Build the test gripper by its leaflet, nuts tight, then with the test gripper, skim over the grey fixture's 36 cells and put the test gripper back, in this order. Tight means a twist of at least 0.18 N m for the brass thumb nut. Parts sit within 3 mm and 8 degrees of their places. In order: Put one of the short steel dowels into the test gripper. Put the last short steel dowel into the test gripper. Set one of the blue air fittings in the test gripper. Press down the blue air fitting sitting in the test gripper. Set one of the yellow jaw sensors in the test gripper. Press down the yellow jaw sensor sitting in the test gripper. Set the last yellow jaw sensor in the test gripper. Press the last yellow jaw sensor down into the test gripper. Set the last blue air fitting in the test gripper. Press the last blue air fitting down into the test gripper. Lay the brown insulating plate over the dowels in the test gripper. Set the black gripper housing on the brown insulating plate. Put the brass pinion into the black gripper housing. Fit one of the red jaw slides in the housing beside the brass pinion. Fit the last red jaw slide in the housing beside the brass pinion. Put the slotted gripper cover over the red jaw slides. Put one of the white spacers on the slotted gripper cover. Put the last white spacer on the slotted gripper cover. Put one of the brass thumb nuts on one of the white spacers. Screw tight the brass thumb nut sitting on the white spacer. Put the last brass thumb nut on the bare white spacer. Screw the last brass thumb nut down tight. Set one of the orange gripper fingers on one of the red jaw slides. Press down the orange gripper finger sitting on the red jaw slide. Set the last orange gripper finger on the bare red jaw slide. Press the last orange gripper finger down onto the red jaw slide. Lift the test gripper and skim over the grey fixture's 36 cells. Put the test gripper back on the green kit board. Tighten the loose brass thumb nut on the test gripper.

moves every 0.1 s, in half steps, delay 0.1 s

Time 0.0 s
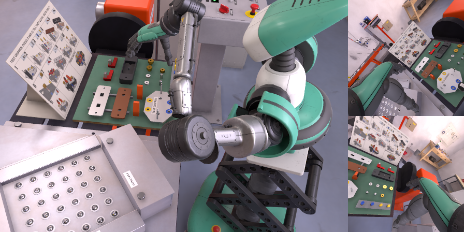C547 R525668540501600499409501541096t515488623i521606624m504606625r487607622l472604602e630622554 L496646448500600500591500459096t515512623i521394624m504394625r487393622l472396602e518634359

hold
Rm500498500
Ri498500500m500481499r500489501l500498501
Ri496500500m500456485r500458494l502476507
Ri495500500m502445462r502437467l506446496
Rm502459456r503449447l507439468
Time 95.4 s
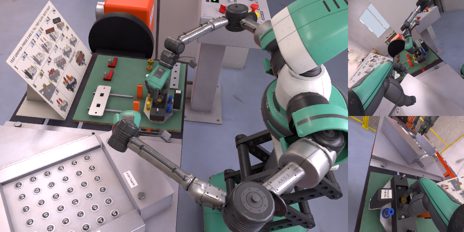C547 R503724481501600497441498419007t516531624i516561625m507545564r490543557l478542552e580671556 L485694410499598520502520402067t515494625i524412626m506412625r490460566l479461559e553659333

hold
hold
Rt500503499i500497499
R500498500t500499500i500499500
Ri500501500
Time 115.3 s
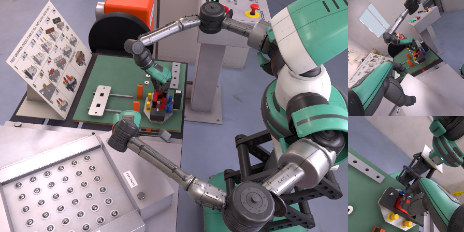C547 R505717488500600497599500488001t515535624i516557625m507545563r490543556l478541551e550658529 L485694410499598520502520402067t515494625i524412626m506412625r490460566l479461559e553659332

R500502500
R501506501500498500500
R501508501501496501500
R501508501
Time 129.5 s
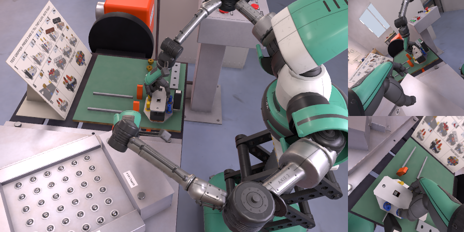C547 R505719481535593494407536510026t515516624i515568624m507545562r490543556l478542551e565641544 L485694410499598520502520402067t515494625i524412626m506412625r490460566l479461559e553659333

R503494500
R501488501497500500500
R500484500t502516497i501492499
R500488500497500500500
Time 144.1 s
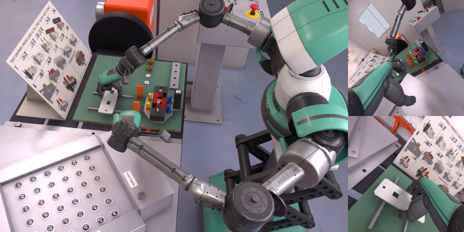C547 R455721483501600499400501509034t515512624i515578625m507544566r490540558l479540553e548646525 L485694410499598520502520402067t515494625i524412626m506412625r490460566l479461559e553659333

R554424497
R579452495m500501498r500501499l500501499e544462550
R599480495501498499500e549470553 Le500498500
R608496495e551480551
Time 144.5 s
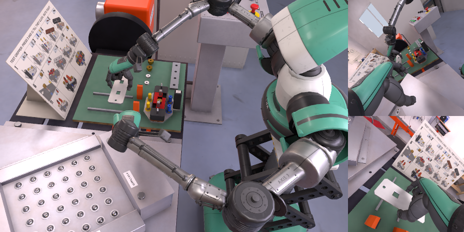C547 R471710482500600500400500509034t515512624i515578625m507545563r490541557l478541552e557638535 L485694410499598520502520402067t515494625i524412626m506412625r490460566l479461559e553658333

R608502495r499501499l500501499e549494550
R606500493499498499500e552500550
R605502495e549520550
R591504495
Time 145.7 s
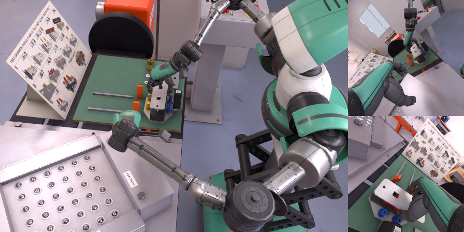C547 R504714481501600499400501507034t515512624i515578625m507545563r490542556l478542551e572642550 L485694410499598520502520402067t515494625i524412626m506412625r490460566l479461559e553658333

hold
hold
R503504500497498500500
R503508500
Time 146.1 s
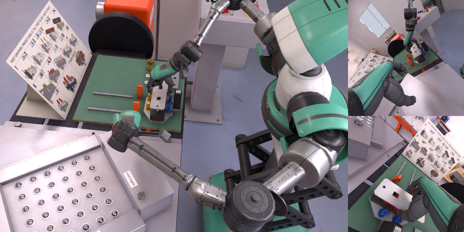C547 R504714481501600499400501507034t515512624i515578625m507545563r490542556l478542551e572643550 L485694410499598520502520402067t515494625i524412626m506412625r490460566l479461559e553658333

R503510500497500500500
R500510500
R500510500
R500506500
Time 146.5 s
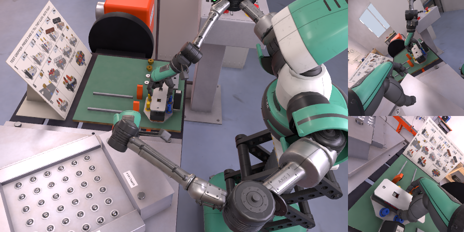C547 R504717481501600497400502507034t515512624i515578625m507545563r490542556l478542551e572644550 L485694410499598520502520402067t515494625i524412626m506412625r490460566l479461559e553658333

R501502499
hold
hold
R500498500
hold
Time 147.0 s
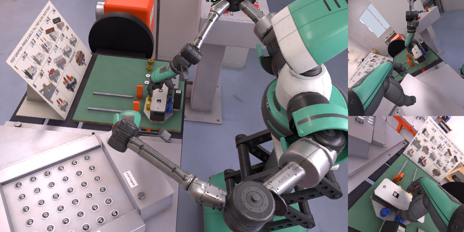C547 R504718480501600497400502507034t515512624i515578625m507545563r490542556l478542551e572644550 L485694410499598520502520402067t515494625i524412626m506412625r490460566l479461559e553658333

hold
R500510500
R501520499503500500500
R501522499
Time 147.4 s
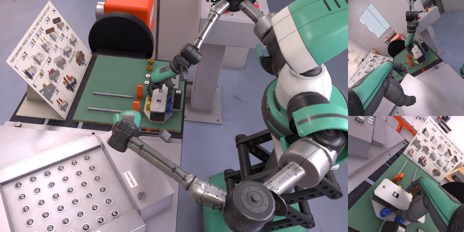C547 R504719480501600497400502507034t515512624i515578625m507545563r490542556l478542551e571645550 L485694410499598520502520402067t515494625i524412626m506412625r490460566l479461559e553658333

R500516500503500500500e489498494
R500510500
hold
hold
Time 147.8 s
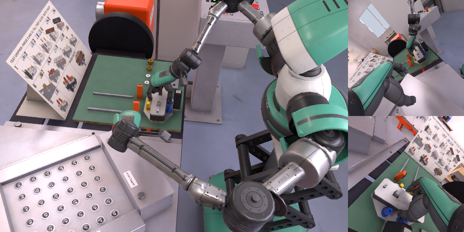C547 R504722480501600499400501507034t515512624i515578625m507545563r490542556l478542551e570645549 L485694410499598520502520402067t515494625i524412626m506412625r490460566l479461559e553659333

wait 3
Rt500511499i501488498r500501500
R500498500t500504500i500496500e501506501
Rt500499500i500501500r500499500e503508506
R500496500t500499500i500501500r500499500
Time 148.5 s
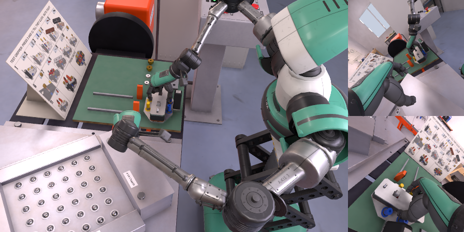C547 R504722480501600499400501507035t515511624i514578625m507545563r490543556l478542551e570646549 L485694410499598520502520402067t515494625i524412626m506412625r490460566l479461559e553659332

R501490499t500498500i500502500
R501476499t500498500i500502500e508504506
R501460501t500496500i500504500e510498507
R501452501t500498500i500504500m500499503r500499502l500499502e513484504
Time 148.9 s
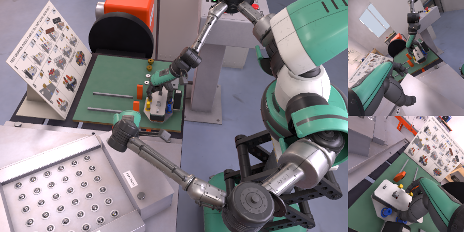C547 R504719480501600499400501507039t515509624i514581625m507545563r490542556l478542551e571646550 L485694410499598520502520402067t515494625i524412626m506412625r490460566l479461559e553659332

R500458500t500499500m500499506r500499504l500499503e510486504
R500470500t500501500l501498506
R500486500i501501500m500500506r500499506l500499504
Rt500501500m500500506l500500503
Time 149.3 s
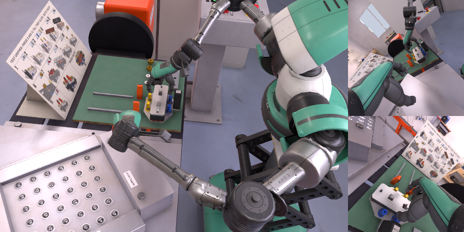C547 R504711480501600499400501507041t515508624i514584625m507544568r490541560l478540555e573644551 L485694410499598520502520402067t515494625i524412626m506412625r490460566l479461559e553659333

R500498500r500500504l500500502
Rr500500502
hold
Rt500498500i500503500r500500501l501500501
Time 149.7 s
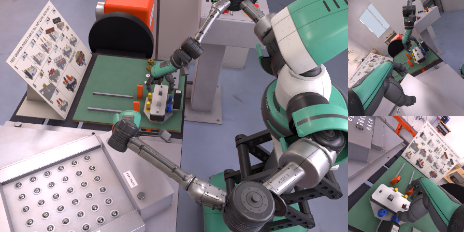C547 R504711480501600499400501507041t515508624i515585625m507544574r490540565l478540558e573644551 L485694410499598520502520402067t515494625i524412626m506412625r490460566l479461559e553659333

Rt500492501i500510501
Rt500485500i500516499l501499501
Rt500483499i500516498
Rt500488498
Rt500490498
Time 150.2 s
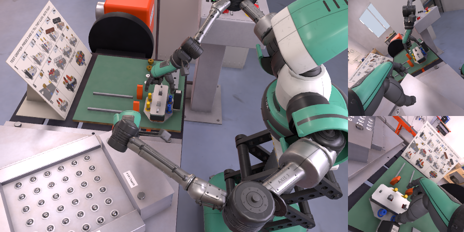C547 R504711480501600499400501507062t515497625i515603624m507544574r490540566l479539559e573644551 L485694410499598520502520402067t515494625i524412626m506412625r490460566l479461559e553659333

Rt500490497
Rt500489497
Rt500497499i500498501
R504488499t500504499i500492501
R504474501500498500500t500508499i500489501
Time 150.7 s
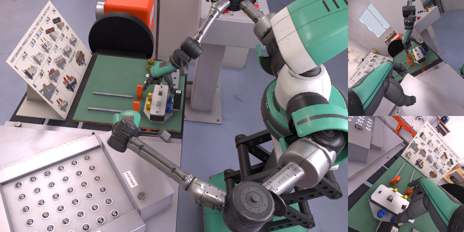C547 R503711481501600499400501507063t515496625i515604624m507544574r490540566l479539559e573644551 L485694410499598520502520402067t515494625i524412626m506412625r490460566l479461559e553659333

R494458523500492500500i500488500
R483456548500486500500t500506496i500487491
R470470575500480500500t500508490i500487485
R463488593500476500500t501512483i501489484
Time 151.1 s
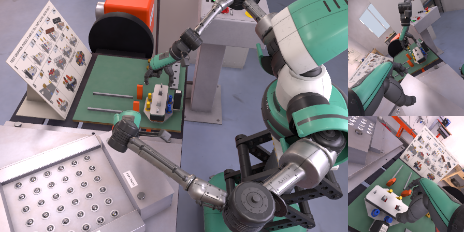C547 R501703487501600499400501499044t515505623i515585621m507544574r490540566l479539559e580645555 L485694410499598520502520402067t515494625i524412626m506412625r490460566l479461559e553659333

R460496602500472500500i501490491e548520523
R461504600500470500500t500510491i501491497
R463524590500470500500t500508497i500497499
R469554576501470501500t500504499i500497500
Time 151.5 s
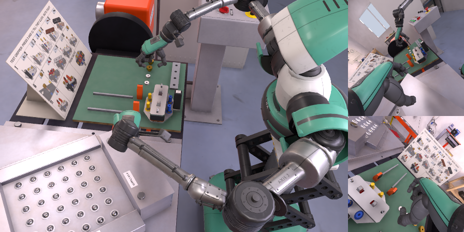C547 R492703508502600499402501479025t516518607i517572608m507544574r490540566l479539559e588650559 L485694410499598520502520402067t515494625i524412626m506412625r490460566l479461559e553659333

R481580547501472501500t500503500
R494596520501476501500i500498500
R500590503501480501500t500498500
R500574500500486500500t501501499i501496498m500500499r500500499l500500499e483508494
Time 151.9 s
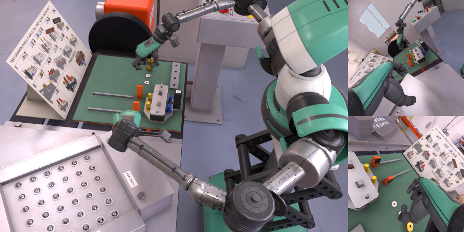C547 R489720517502600500408501460020t516523607i517571608m507544574r490540566l479539559e586654559 L485694410499598520502520402067t515494625i524412626m506412625r490460566l479461559e553659333

R501550499t501501500i500500499m500500501r500501500l500500501
R500530500i500501500l500500501
R503516500r500500501l500500501
hold
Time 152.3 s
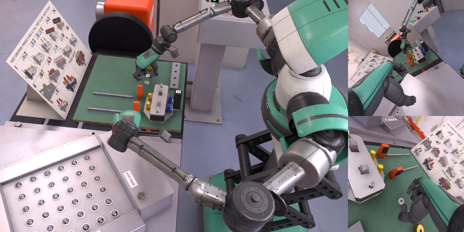C547 R489730517502600500410501456019t517523607i517570607m507544575r490541566l479539560e583655558 L485694410499598520502520402067t515494625i524412626m506412625r490460566l479461559e553659333

hold
hold
hold
R500506500
R499514501
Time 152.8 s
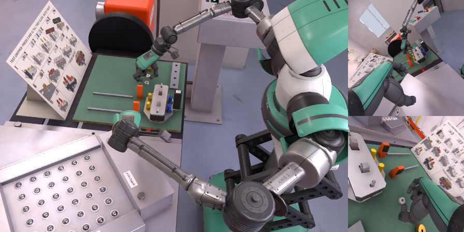C547 R489731517502600500410501457019t517523607i517571607m507544575r490540566l479539560e583655558 L485694410499598520502520402067t515494625i524412626m506412625r490460566l479461559e553659333

R499522501
R500524500500498503500t500503500i500498500
R500520500t500505500i500495501
R500514500
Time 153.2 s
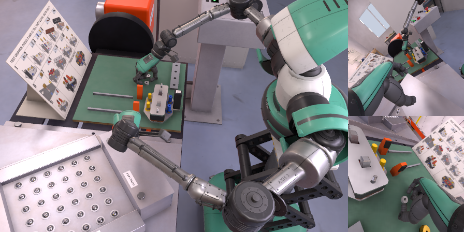C547 R489736517501600500410500456016t517526607i517569608m507544575r490540566l479539560e582657558 L485694410499598520502520402067t515494625i524412626m506412625r490460566l479461559e553659333

Ri500495500
Ri501495500
Rt500501500i500495500
Rt500502500i500495500
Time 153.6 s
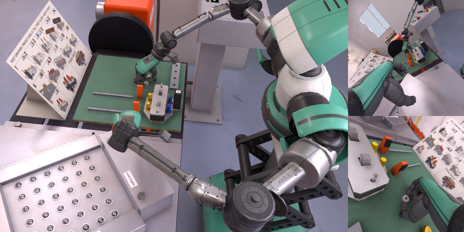C547 R488736517500600500410500456010t517529607i518563608m507544575r490540566l479539560e582657558 L485694410499598520502520402067t515494625i524412626m506412625r490460566l479461559e553659333

Rt500503500i500495500
Ri500499500
Rt500501499i500498499m500500499r500500499l500500499
Rt501503498i501496498m500500497r500500497l501500497
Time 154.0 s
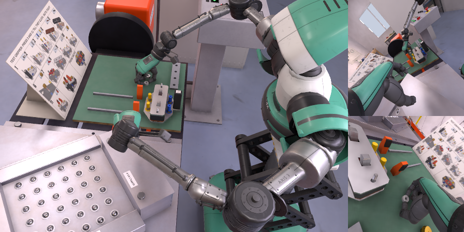C547 R488736517500600500410500456008t517530607i518562608m507544575r490540566l479539560e582657558 L485694410499598520502520402067t515494625i524412626m506412625r490460566l479461559e553659333

Rt501503498
Rt501504498i501495498m500500497r500500497l501501497
Rm500500497r500500497l501500497
R503492500m500500497r500500497
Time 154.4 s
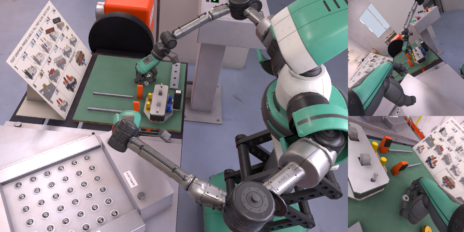C547 R488736517500600500410500456006t518531606i518561607m507544571r490540562l479540556e582657558 L485694410499598520502520402067t515494625i524412626m506412625r490460566l479461559e553659333

R503476500m500500497r500500497l500500498
R500450500t500502499m500500497r500500497l500500498
R500428497t499500500i500497499m500500497r500501498l500501498
R503414486l500501499
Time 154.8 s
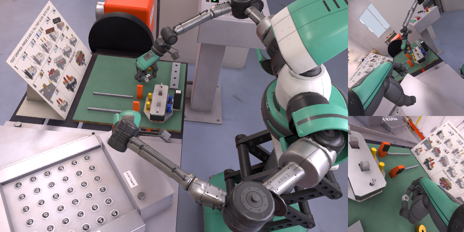C547 R489727517500600500410500456006t518531606i518562608m507544567r490540559l479540553e585655559 L485694410499598520502520402067t515494625i524412626m506412625r490460566l479461559e553659333

R507414468500502497500m499500500r499502500l500501501e507476501
R516440439500502497500t500501499i501496499m500500501r499501501e493476496
R520468412t500502499e483480491
R524490400e475484489
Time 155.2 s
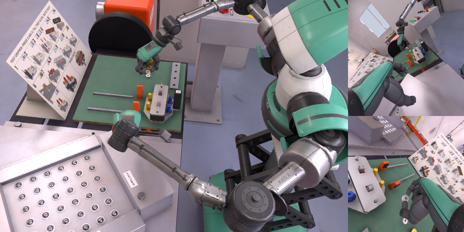C547 R492714504501600500410501457007t518531607i518561608m506544567r490541559l479541554e584651558 L485694410499598520502520402067t515494625i524412626m506412625r490460566l479461559e553659333

R523494398t500503499i501495498m500500499r500501499l500500499e469484483
R524500400t500503498m500501498r500501498l500500498e463484480
R526500398t500504498m500500497l500501498e456480476
R526500398t500503498m500501498r500501498e451478470
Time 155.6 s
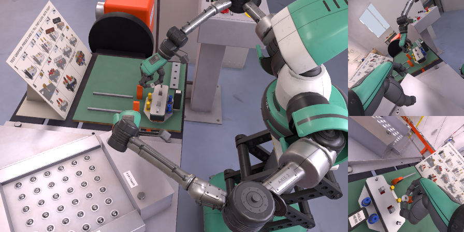C547 R497714483501600500410501457007t518531606i518561608m507545565r490542558l478541552e576647554 L485694410499598520502520402067t515494625i524412626m506412625r490460566l479461559e553659333

R523500404t500502499i500496498m500500499
R519502417
R516508436
R510514462t500501499m500500501
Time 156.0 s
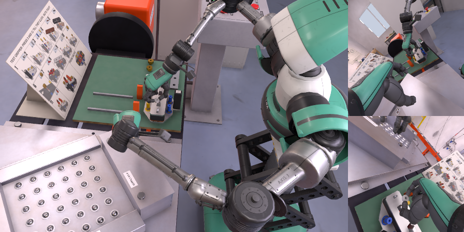C547 R502715465502600500410501457007t518531607i518561608m507545564r490543557l478542552e567645546 L485694410499598520502520402067t515494625i524412626m506412625r490460566l479461559e553659333

R506518483497500500500i501497498m500500502r500499502l501499501
Rm500499503l501499502
R500504500r500499502
R500500500r500500502
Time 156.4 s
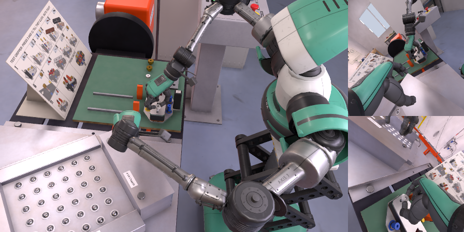C547 R502717463502600499410501457007t518531607i518561608m507544567r490542559l479541554e565646545 L485694410499598520502520402067t515494625i524412626m506412625r490460566l479461559e553659333

hold
hold
R500502503501500504500
R500506503
R500508503501500504500
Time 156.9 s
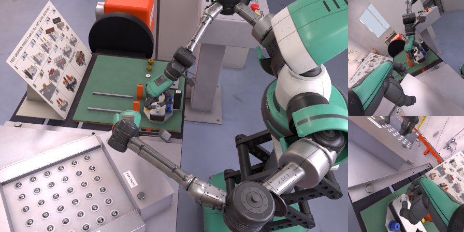C547 R502718463500600499410500457006t518531607i518561608m507544567r490542560l479541554e565646546 L485694410499598520502520402067t515494625i524412626m506412625r490460566l479461559e553659333

R500510500
R500510500
R500512500
R500514500
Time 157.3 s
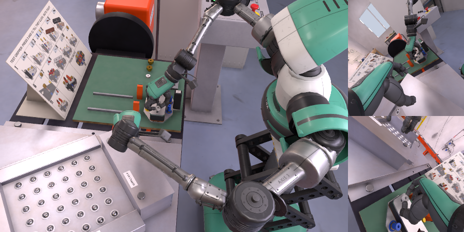C547 R502720463499600500410499457006t518531607i518561608m507544567r490542560l479541554e565647546 L485694410499598520502520402067t515494625i524412626m506412625r490460566l479461559e553659333

R500516500
R500514500e494502494
R500512500e496498496
R500508500
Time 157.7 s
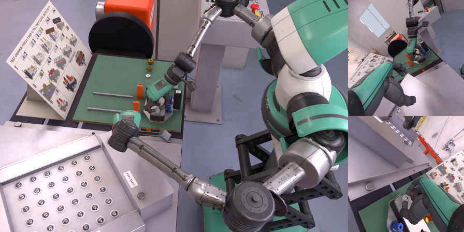C547 R502723463499600500410499457006t518531606i518561607m507544567r490542560l479541554e564648545 L485694410499598520502520402067t515494625i524412626m506412625r490460566l479461559e553659333

hold
hold
hold
hold
Rt500500499i500498500
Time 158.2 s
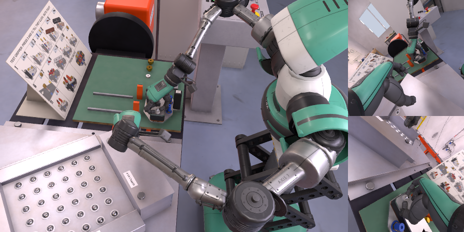C547 R502724463499600500410499457006t518531606i518561607m507544567r490542560l479541554e564648545 L485694410499598520502520402067t515494625i524412626m506412625r490460566l479461559e553659333

R500498500t500501500i500499500
Rt500499500i500501500
R500496500t500498500i500502499
R500486500t500497500i500503499
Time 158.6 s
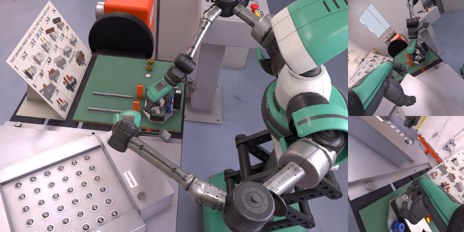C547 R502724463499600500410499457009t518530607i518563608m507544567r490542560l479541554e564648545 L485694410499598520502520402067t515494625i524412626m506412625r490460566l479461559e553659332

R501476504t500500499i500500499
R497468528t499495500i499505500m500500502r500500501l500500501
R490468558t499495500i499506500m500500504r500499503
R484478586500500497500m500500505r500498503l500500503
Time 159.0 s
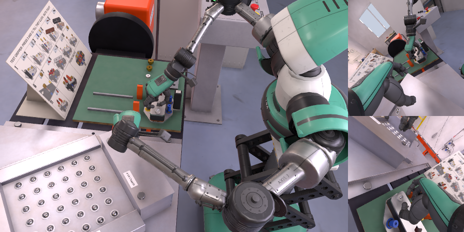C547 R501718469498600500410499457015t517525606i517568607m507544569r490542561l478541555e569647549 L485694410499598520502521402067t515494625i524412626m506412625r490460566l479461559e553659332

R483492602m500500504r500498503l500500502e559508540
R481498606i500501501m500500503r500500502e556512534
R481500606r500500502l500500502e551516529
R480502607e547518524
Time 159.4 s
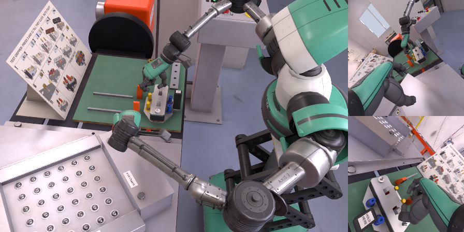C547 R497717491500600500410500457019t517523606i517570608m507543573r490540565l478541557e581649557 L485694410499598520502520402067t515494625i524412626m506412625r490460566l479461559e553659333

R480498607e541516519
R481498609r500500501l500499501
R481502606501500499500m500500501
R483516602
